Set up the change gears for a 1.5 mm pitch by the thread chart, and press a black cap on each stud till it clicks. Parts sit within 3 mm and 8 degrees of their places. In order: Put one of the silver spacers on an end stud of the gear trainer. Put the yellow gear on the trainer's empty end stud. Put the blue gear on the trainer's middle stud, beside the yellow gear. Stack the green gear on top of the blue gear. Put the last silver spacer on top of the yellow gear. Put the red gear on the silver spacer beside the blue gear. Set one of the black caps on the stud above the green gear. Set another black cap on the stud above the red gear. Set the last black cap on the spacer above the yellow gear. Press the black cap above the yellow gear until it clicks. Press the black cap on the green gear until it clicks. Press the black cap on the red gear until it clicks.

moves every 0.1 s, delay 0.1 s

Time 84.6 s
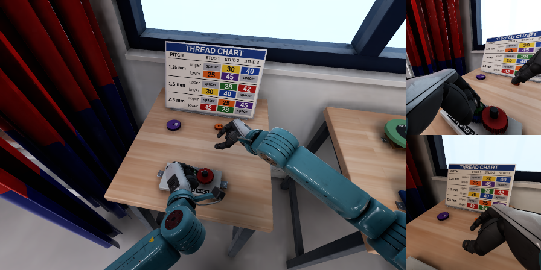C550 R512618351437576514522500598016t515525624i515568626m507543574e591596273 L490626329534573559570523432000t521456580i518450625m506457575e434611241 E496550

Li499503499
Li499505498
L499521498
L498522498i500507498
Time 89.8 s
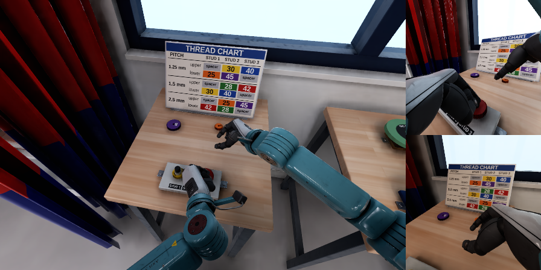C550 R512617351437576514522500598016t515525624i515568626m507543574e591596273 L502626326535573559570522432000t521456580i518456623m506457575e442611242 E496550

L496522500i496488503
L497518500i496487503
L497515500i496486503
L496512501i496488503
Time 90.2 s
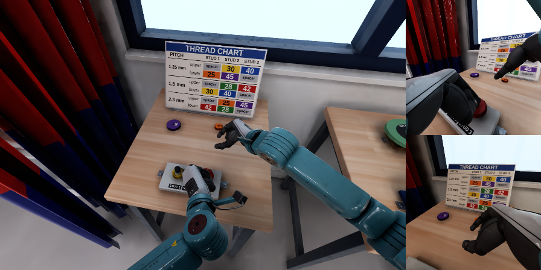C550 R512617351437576514522500598016t515525624i515568626m507543574e591596273 L502626326535574558570521431000t521456580i518455624m506457575e443611241 E496550

L496509502i496488503
L496505502i496487503
L496502502e498499504
L497500502i496487503
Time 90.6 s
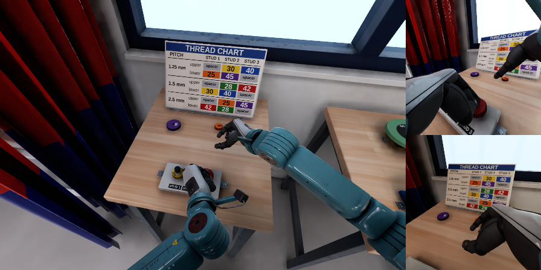C550 R512617351437576514522500598016t515525624i515568626m507543574e591596273 L501625326534575557570521431000t521456580i517453624m506457575e443611242 E496550

L498496502i496488502
L500493501
L500494500i500503499
Li501507498
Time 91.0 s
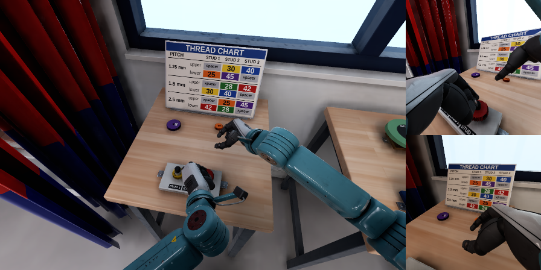C550 R512617351437576514522500598016t515525624i515568626m507543574e591596273 L501623326533576556570521431000t521456580i516445627m506457575e443611242 E496550

hold
L500501500
hold
hold
L495490501499498499500
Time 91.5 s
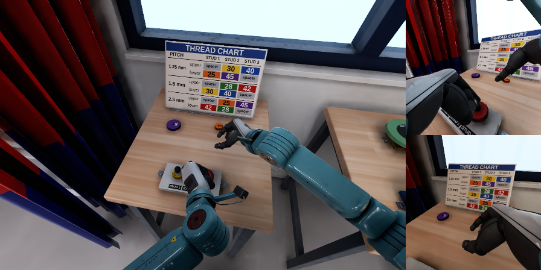C550 R512617351437576514522500598016t515525624i515568626m507543574e591596273 L501623326533576556570521431000t521456580i517453624m506457575e443611242 E496550

L486479502499497497500
L471477503498495496500
L457482504498493495500e479501499
L448488505498493495500e469500499
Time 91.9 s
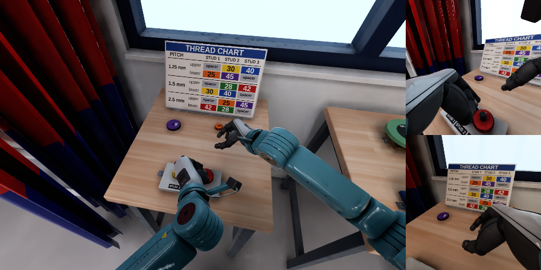C550 R512617351437576514522500598016t515525624i515568626m507543574e591596273 L492615327533576556574516435000t521456580i517453624m506457575e439611242 E496550

L444492505498493495500e463498499
L444495505498493495500e464496496
L444495505498493494500e467495494
L446495505498493494500e470494493
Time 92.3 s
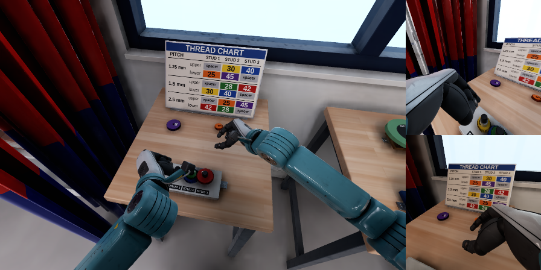C550 R512618351437576514522500598016t515525624i515568626m507543574e591596273 L465612330534575557582506443000t521456580i517453624m506457575e424610240 E496550

L450496505498493495500e473494494
L461497504498494497500e480494496
L474498502498496498500
L487499501
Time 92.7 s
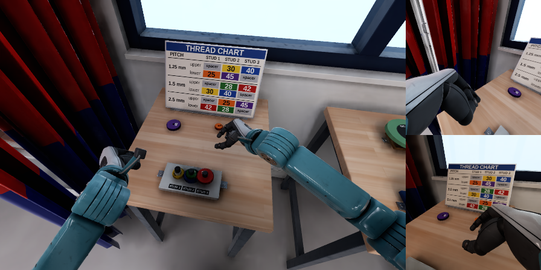C550 R512618351437576514522500598016t515525624i515568626m507543574e592596273 L449610331533574558586500450000t521456580i517453624m506457575e415607238 E496550

hold
hold
hold
hold
hold
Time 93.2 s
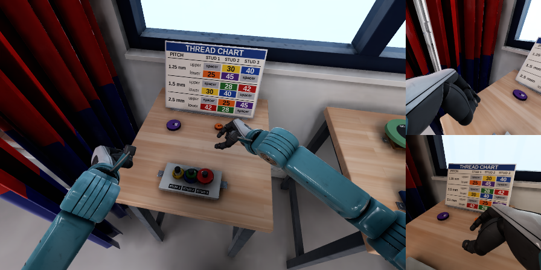C550 R512618351437576514522500598016t515525624i515568626m507543574e591596273 L447610331533575558587500451000t521456580i517453624m506457575e414607238 E496550

Lt500500508i499490503
Lt498508529i497471505
Lt496532542i497459503
Lt495549533i499453497
Lt497547514i501467495
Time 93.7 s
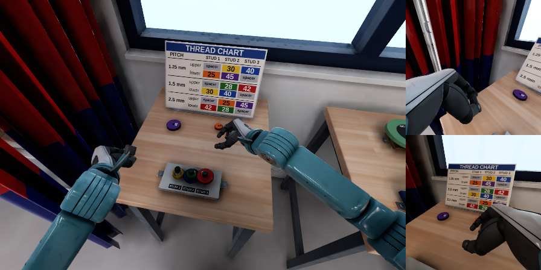C550 R512618351437576514522500598016t515525624i515568626m507543574e591596273 L447610331533575558587500451020t518473617i514420629m506457575e414607238 E496550

Lt499527501
Lt499513498
hold
hold
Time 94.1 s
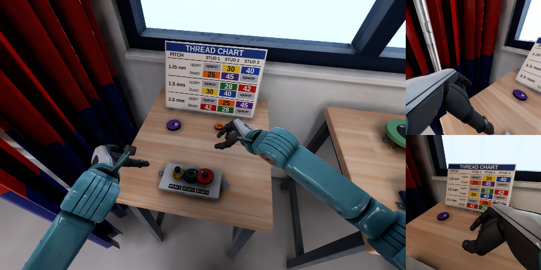C550 R512618351437576514522500598016t515525624i515568626m507543574e591596273 L447610331533575558587500451071t515511623i516395624m506457575e414607238 E496550

hold
hold
hold
hold
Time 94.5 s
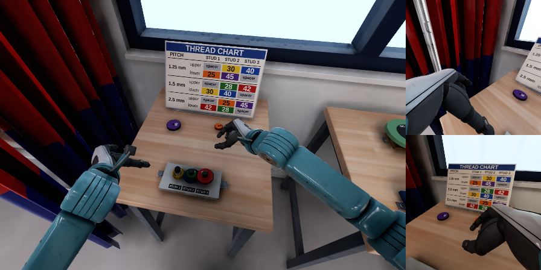C550 R512618351437576514522500598016t515525624i515568626m507543574e591596273 L447610331533575558587500451072t515512623i516394624m506457575e414607238 E496550

hold
hold
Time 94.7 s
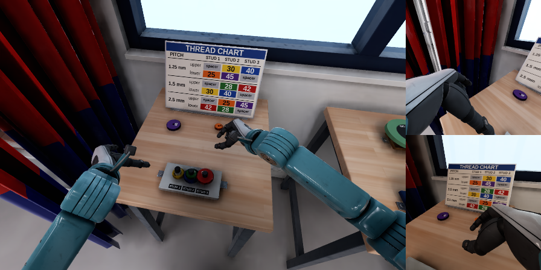C550 R512618351437576514522500598016t515525624i515568626m507543574e591596273 L447610331533575558587500451072t515512623i516394624m506457575e414607238 E496550

hold
hold
hold
hold
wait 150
done
